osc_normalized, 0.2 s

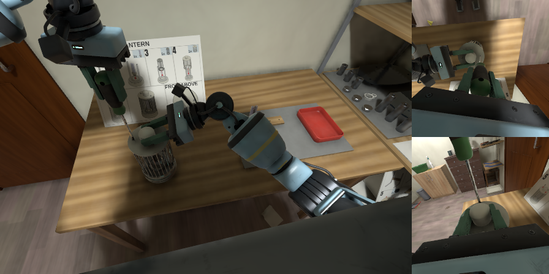R 511 75 946, 1 95 -30, 100 -2 -1, 40. L 512 110 1090, -1 1 -100, 32 95 1, 32. Base. Head -12 52. Camera 172 -16 1338, 60 -13 -79, -21 -98 0

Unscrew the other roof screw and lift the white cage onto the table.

[0.000, 0.000, 0.000, 0.000, 0.000, 0.000, 0.98, -0.002, 0.006, -0.004, -0.005, 0.002, 0.622, 1.00, 0.000, 0.000, 0.000, 0.000, 0.000]
